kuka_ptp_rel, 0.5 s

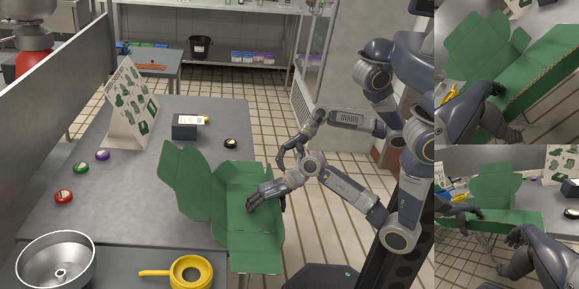R joints -14 -34 32 121 62 -65 -5, 296 -159 61, -5 67 -74, 100 -2 -9, 47, tips 15 16 124, 21 78 125, 4 77 126, -12 79 122, -28 80 109. L joints -8 -1 -29 105 -20 -72 33, 400 26 16, 1 0 -100, -100 8 -1, 96, tips 16 7 123, 21 -105 124, 4 -108 125, -13 -107 122, -28 -104 102. Torso joints 609. Base. Camera 588 966 840, 0 -85 -53, -100 -3 6

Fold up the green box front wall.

R: PTP_REL {A1 -0.16, A2 0.38, A3 0.13, A4 -0.21, A5 -0.16, A6 -0.13, A7 0.12}
L: GRIP(84.5)
L: SET_middle({middle_x 0.1, middle_y 2.2, middle_z 0.0})
